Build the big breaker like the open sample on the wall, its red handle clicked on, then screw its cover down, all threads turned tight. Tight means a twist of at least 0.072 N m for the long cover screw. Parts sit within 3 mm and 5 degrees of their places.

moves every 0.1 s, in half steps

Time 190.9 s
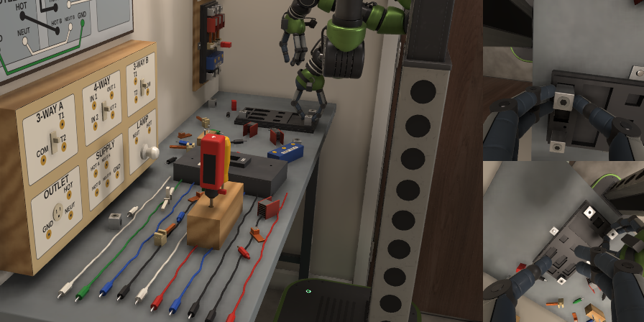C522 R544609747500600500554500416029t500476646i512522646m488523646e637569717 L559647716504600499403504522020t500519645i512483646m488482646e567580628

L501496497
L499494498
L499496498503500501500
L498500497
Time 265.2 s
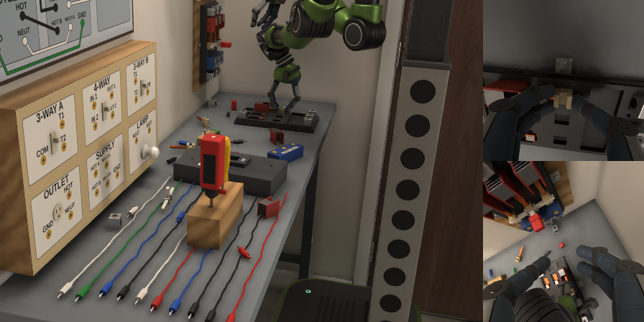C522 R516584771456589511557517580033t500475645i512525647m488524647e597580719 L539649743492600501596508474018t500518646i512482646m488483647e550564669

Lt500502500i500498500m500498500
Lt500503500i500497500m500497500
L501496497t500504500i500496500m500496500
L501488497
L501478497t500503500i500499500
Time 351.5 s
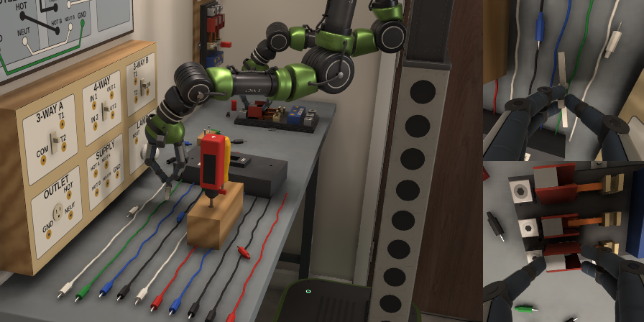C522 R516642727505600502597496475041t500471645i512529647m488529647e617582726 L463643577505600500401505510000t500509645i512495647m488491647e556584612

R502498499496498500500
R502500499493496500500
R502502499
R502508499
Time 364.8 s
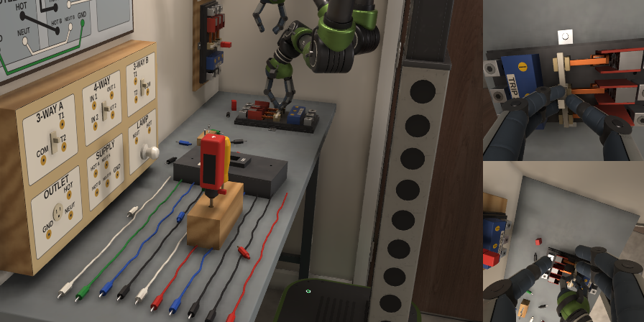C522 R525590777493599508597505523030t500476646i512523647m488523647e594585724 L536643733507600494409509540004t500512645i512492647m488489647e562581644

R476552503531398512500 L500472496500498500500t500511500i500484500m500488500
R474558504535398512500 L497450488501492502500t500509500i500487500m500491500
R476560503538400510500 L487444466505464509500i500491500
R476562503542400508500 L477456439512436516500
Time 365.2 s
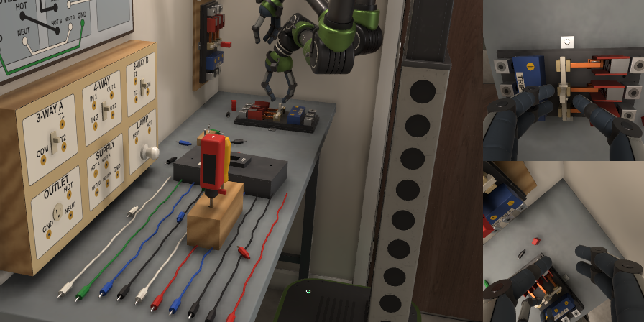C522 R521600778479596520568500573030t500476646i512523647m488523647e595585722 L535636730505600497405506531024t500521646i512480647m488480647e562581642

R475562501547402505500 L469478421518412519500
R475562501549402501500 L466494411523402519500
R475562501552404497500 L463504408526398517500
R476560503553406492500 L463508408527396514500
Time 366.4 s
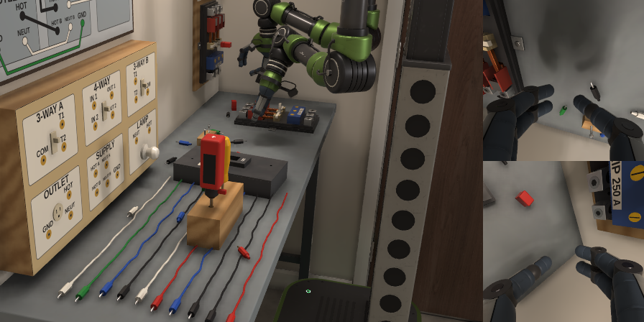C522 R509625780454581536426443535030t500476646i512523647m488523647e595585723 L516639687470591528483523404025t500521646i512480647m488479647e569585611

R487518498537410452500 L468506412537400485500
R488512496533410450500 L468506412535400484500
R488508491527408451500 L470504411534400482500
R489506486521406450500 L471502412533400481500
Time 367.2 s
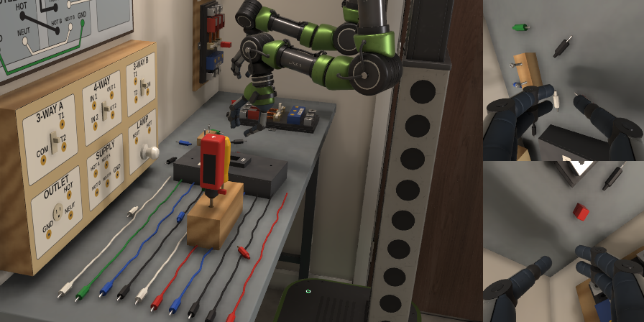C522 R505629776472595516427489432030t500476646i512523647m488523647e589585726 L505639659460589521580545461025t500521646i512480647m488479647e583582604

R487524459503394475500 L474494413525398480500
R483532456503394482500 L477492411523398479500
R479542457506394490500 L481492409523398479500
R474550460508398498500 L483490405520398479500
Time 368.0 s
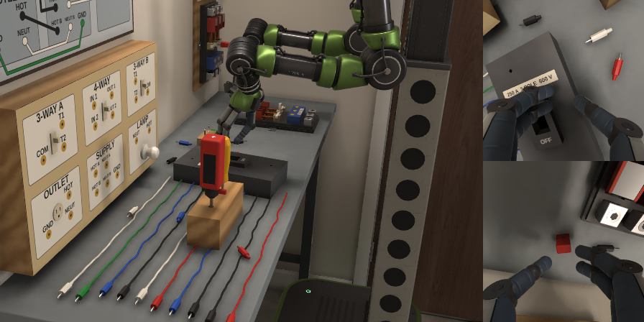C522 R498643764476597496514500401030t500476646i512523647m488523647e597585723 L499637627471596500568521570025t500521646i512480647m488479647e590582618

L514488382515396479500
L522486377514396480500
L534486370512396481500
L546486366510396482500
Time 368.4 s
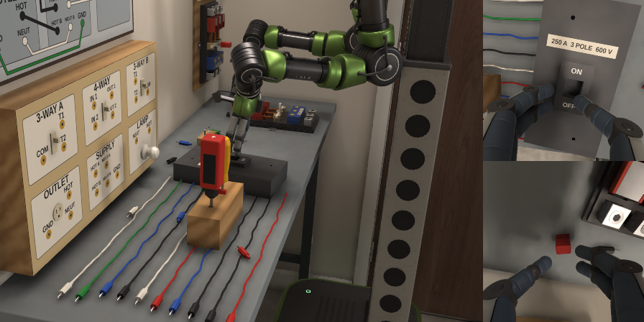C522 R498644764475597496515500401030t500476646i512523647m488523647e597585723 L503635606484599495518508598025t500521646i512480647m488479647e588582626

L559486360510396485500
L572486359507398489500
L583486357506402490500
L592488361505406492500
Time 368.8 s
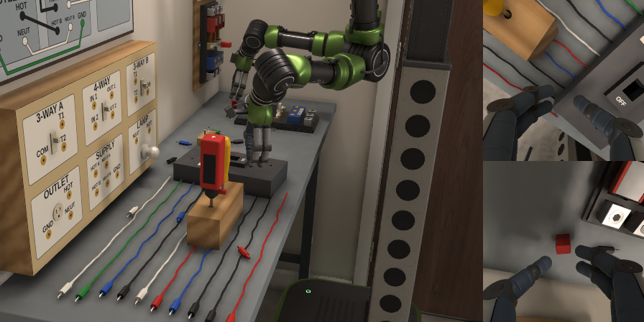C522 R498644764475597496515500401030t500476646i512523647m488523647e597585723 L515632583494600495461503592025t500521646i512480647m488479647e582582634

L597488363504410495500
L602490367501412497500
L604492370499414498500
L603498376500418500500
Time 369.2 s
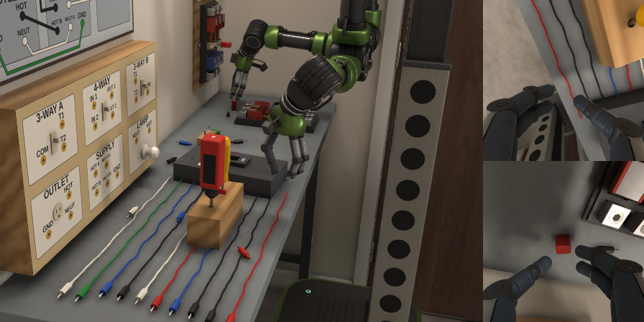C522 R498644764475597496515500401030t500476646i512523647m488523647e597585723 L531631561498600496422501562025t500521646i512480647m488479647e572583635

L588510398500432500500
L568520422500450500500
R503500501 L541520455497472499500
R503500501
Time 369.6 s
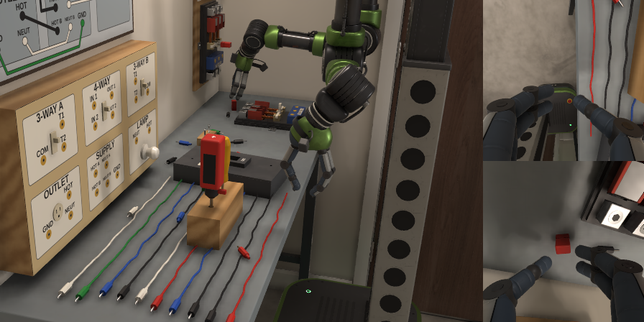C522 R498644764475597496515500401030t500476646i512523647m488523647e597585723 L541634549498600496407500538025t500521646i512480647m488479647e567584630

hold
hold
hold
hold
hold
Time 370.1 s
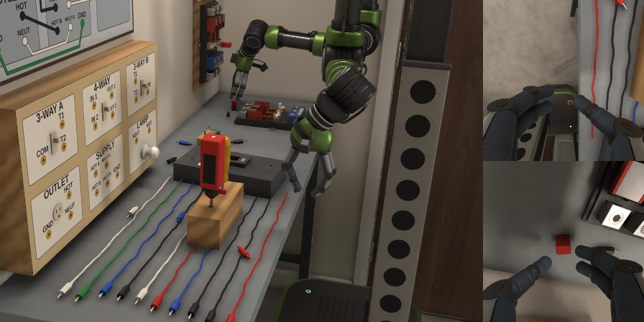C522 R498644764475597496515500401030t500476646i512523647m488523647e597585723 L541634549499600495407501537025t500521646i512480647m488479647e567584631

R501500502 L501500502
hold
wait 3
R502506499i500499500
R502514499
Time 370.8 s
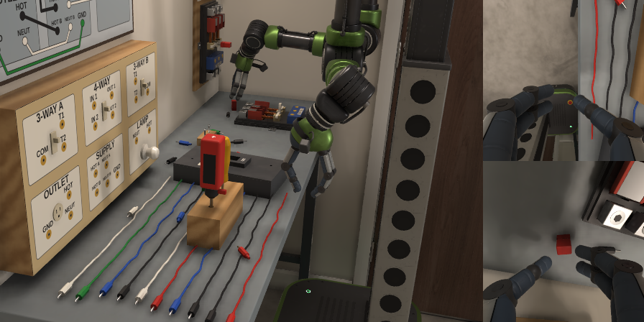C522 R498644765475597496515500401030t500476646i512523647m488523647e597585723 L541634549499600495407501537025t500521646i512480647m488479647e567584631

R502528499
R503538501
R503542501
R503538501
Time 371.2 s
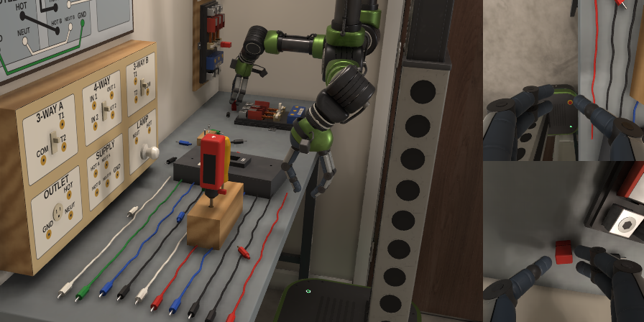C522 R498650765475597496515500401029t500476646i512522647m488523647e597585723 L541634549499600495407501537025t500521646i512480647m488479647e567584631

R503524501
R502512499
hold
hold
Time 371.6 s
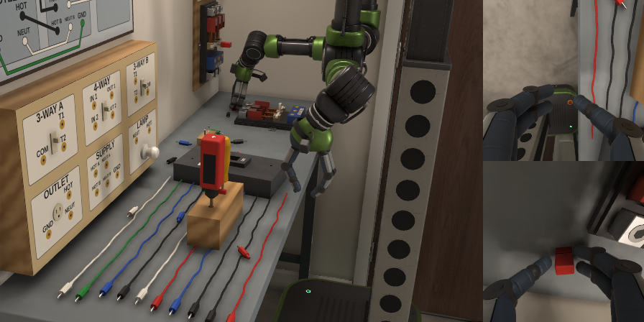C522 R498653764475597496515500401029t500476646i512522647m488523647e596585723 L541634549499600495407501537025t500521646i512480647m488479647e567584631

hold
Rt500505500i500495500m500495500
Ri500494500m500494500
Rt500505500i500494500m500494500
Rt500505500i500494500m500494500
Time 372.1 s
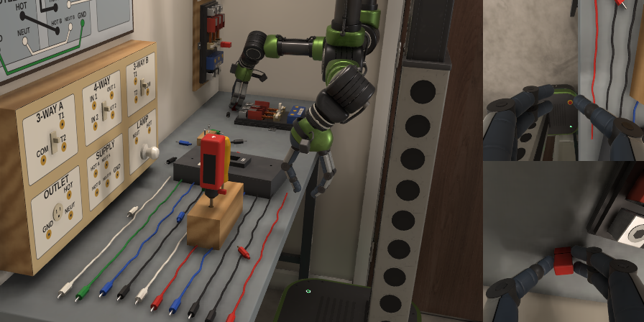C522 R498653764475597496515500401020t500481646i512518647m488518647e596585723 L541634549499600495407501537025t500521646i512480647m488479647e567584631

Rt500501500i500499500m500494500
Ri500499499m500497499
Rt500505498i500496498m500497498
Rt500508497i500494498m500496498
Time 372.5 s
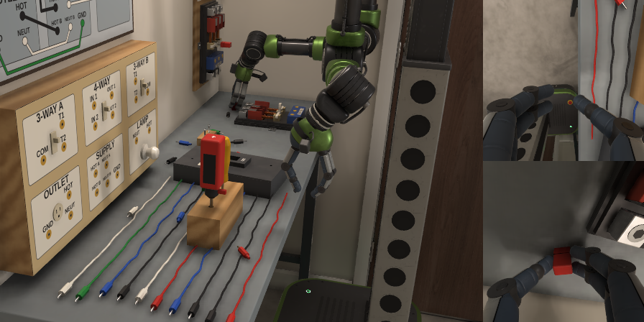C522 R498653764475597496515500401018t500481646i512517647m488516647e596585723 L541634549499600495407501537025t500521646i512480647m488479647e567584631

Rt500507498i500495499m500497499
hold
Rm500496499
Rt500505498
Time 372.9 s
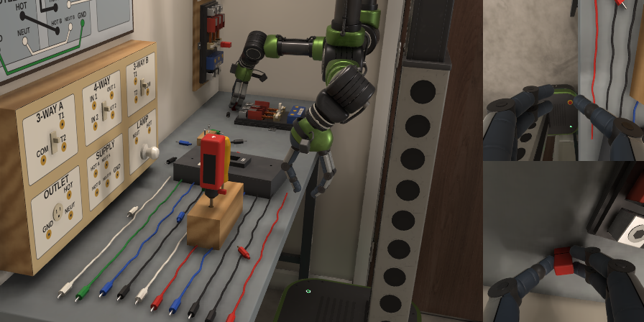C522 R498653764475597496515500401017t500482646i512517647m488516647e596585723 L541634549499600495407501537025t500521646i512480647m488479647e567584631

hold
hold
hold
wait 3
R503500501500502500500
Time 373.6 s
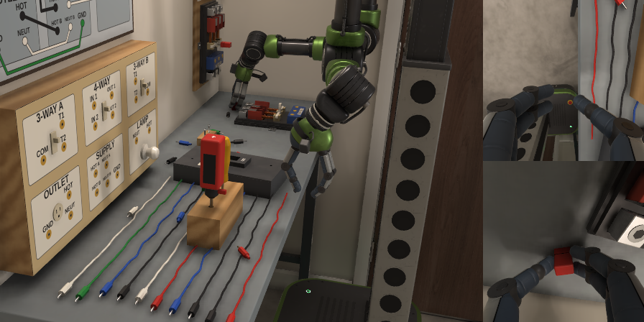C522 R498653764475597496515500401017t500482645i512517647m488516647e596585723 L541634549499600495407501537025t500521646i512480647m488479647e567584631

R510498506500514500500
R519498512500530500500
R529498518500546500500
R533498520500556500500
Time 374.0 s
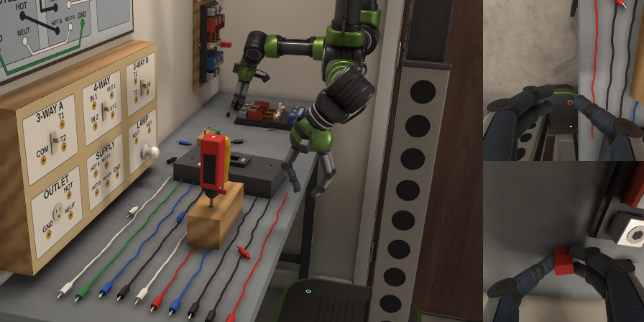C522 R501653766475597500498500400017t500482645i512517647m488516647e596585723 L541634549499600495407501537025t500521646i512480647m488479647e567584631

R538498524500564500500
R540498525500570500500
R544498527500572500500
R544498527500574500500
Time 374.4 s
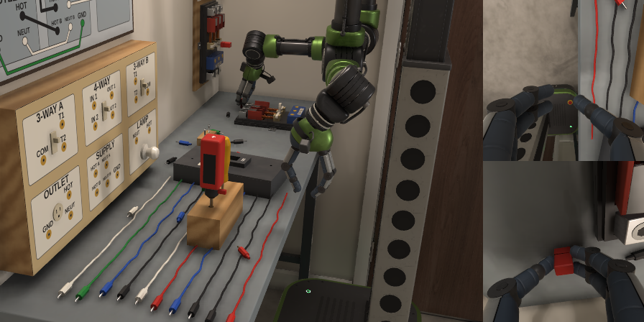C522 R508653771476597510460500408017t500482645i512517647m488516647e595585724 L541634549499600495407501537025t500521646i512480647m488479647e567584631

R541498526500570500500i500494498m500495498
R538500524502566499500
R534500522501558497500
R529498518499550498500
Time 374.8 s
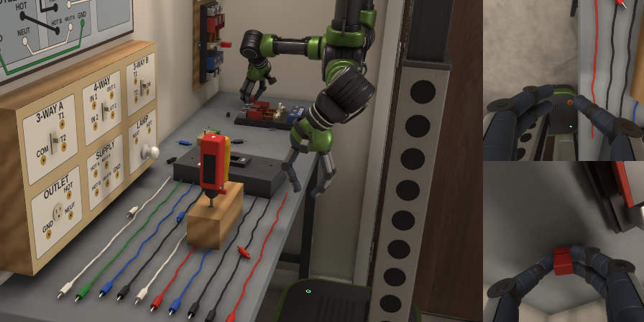C522 R514653775482597518429500429017t500482645i512516647m488516647e593585725 L541634549499600495407501537025t500521646i512480647m488479647e567584631

R521498511499534498500
hold
R504500502
hold
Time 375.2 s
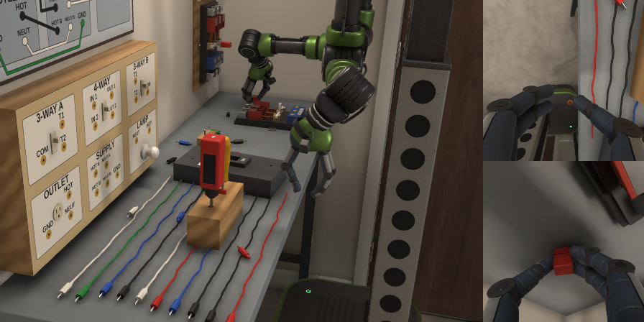C522 R516653776485597520422500438017t500482645i512516647m488516647e591585725 L541634549499600495407501537025t500521646i512480647m488479647e567584631

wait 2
Rt500503499i500497499m500498499
Rt500499500i500499500m500499500
Rt500498500i500502500m500502500
Rt500497500i500503500m500503500
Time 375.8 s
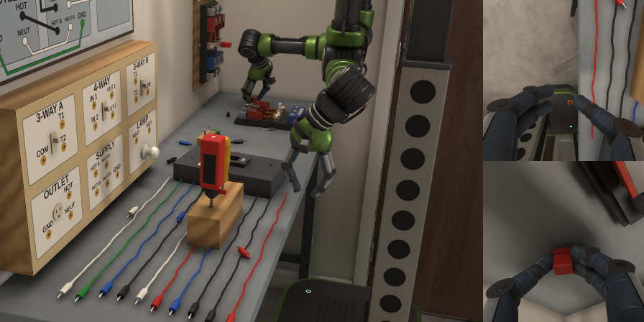C522 R516653776485597520422500438019t500480645i512517647m488516647e591585725 L541634549499600495407501537025t500521646i512480647m488479647e567584631

Rt500497500i500504500m500504500
Rt500493500i500509500m500509500
Rt500493500i500509500m500510500
Rt500494500
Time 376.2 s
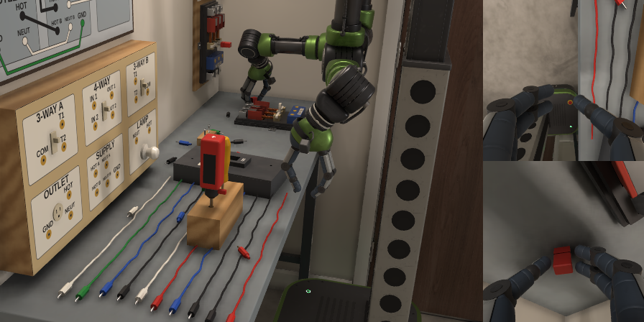C522 R516653776485597520422500438033t500474645i512524647m488524647e591585725 L541634549499600495407501537025t500521646i512480647m488479647e567584631

Rm500504500
hold
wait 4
R502484499
R502458499500498500500
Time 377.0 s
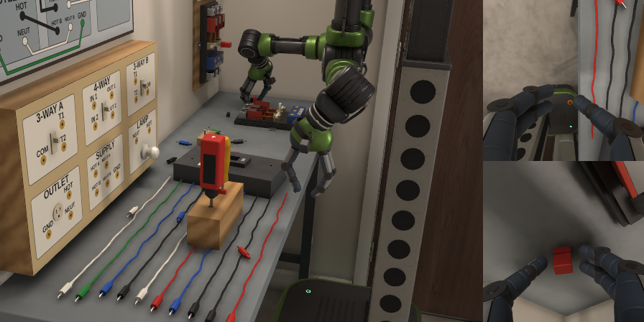C522 R516652776485597520422500438040t500471645i512528647m488528647e591585725 L541634549499600495407501537025t500521646i512480647m488479647e567584631

R500434500500480493500
R500424500503452482500
R500434500503426470500
R501454502502410464500
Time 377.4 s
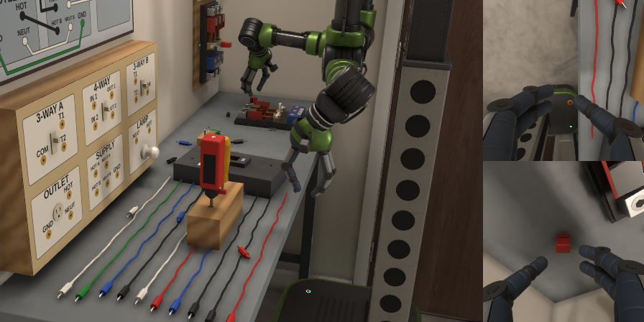C522 R515642776488598518437506423040t500471645i512528647m488528647e592585725 L541634549499600495407501537025t500521646i512480647m488479647e567584631

R501472502501402462500
R499484503499398463500
R499490503495396464500
R499494503491398466500
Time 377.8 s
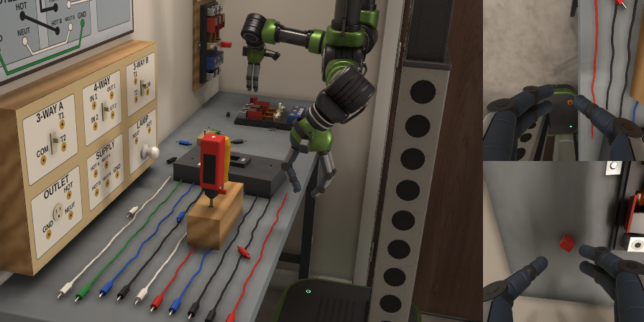C522 R515638776501599513491513401040t500471645i512528647m488528647e595585724 L541634549499600495407501537025t500521646i512480647m488479647e567584631

R501500502488400468500
R501506502486402469500
R499518503485414474500
R499534503489434481500
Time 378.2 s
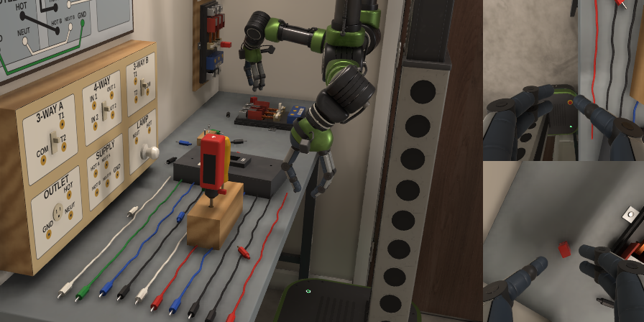C522 R515639776513599509546502411040t500471645i512528647m488528647e596585723 L541634549499600495407501537025t500521646i512480647m488479647e567584631

R501538502491456489500
R500528500
R502512499
hold
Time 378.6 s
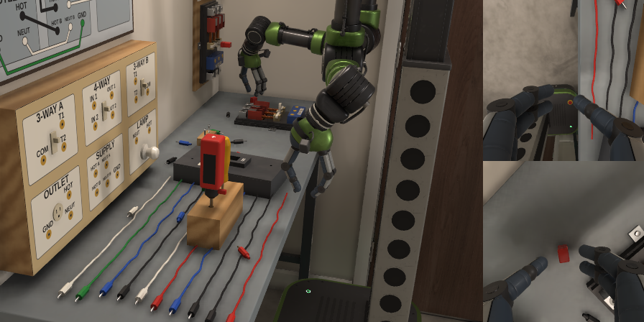C522 R515644776516598508562496422040t500471645i512528647m488528647e596585723 L541634549499600495407501537025t500521646i512480647m488479647e567584631

hold
R503512501500494500500t500504500i500495499m500496500
R503526501500490500500t500505500i500494499m500495500
R503538501500490500500t500505500m500495500
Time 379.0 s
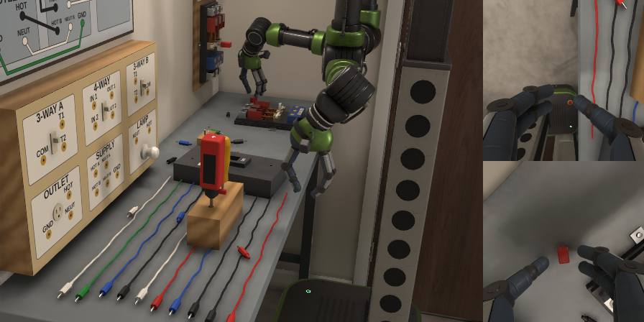C522 R515645776516598509564496423034t500474645i512525647m488525647e596585723 L541634549499600495407501537025t500521646i512480647m488479647e567584631

R503538501500492500500t500505500i500495500m500495500
R503528501t500505500i500496500m500495500
Rt500505500i500496500m500495500
Rt500505500i500495500m500495500
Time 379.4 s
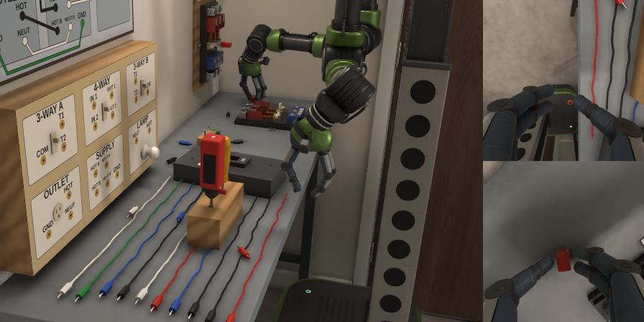C522 R515651776516598509567496426023t500480645i512520646m488519647e596585723 L541634549499600495407501537025t500521646i512480647m488479647e567584631

Rt500505500m500495500
Rt500505500i500496500m500495500
Rt500505500i500495500m500495500
Rt500501500m500494500
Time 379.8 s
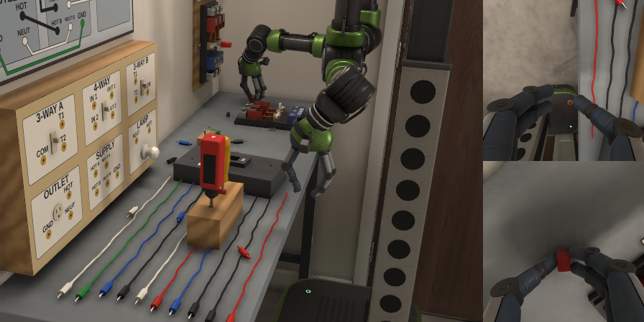C522 R515651776516598509567496426014t500484646i512516647m488515647e596585723 L541634549499600495407501537025t500521646i512480647m488479647e567584631

Rt500506497i500496498m500495498
Rt500520490i500486494m500485493
Rt500532480i500477488m500476487
Rt500534478i500473486m500473485
